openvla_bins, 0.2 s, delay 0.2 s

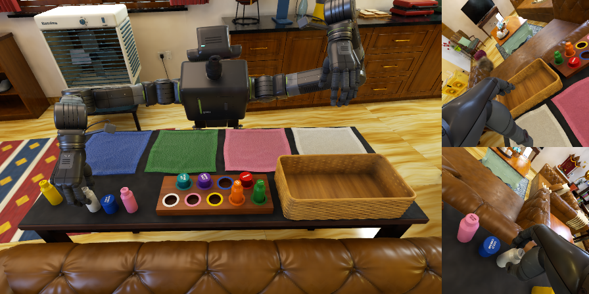R -374 136 646, 1 77 64, 0 64 -77, 25, tips 15 25 124, 24 65 126, 6 66 125, -10 40 60, -21 40 54. L 317 -161 677, 2 77 64, -1 -64 77, 96, tips 15 12 123, 21 -106 124, 4 -106 125, -13 -107 122, -28 -104 102. Base. Camera 572, -2 -77 -64

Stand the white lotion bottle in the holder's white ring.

128 122 123 128 128 128 27 128 129 128 128 128 128 128 128 128 128 129 127 128 129 127 128 128 128 128 128 128 255 128 128 128 128 128 128 128 128 128 128 128 128 128 128 128 128 128 128
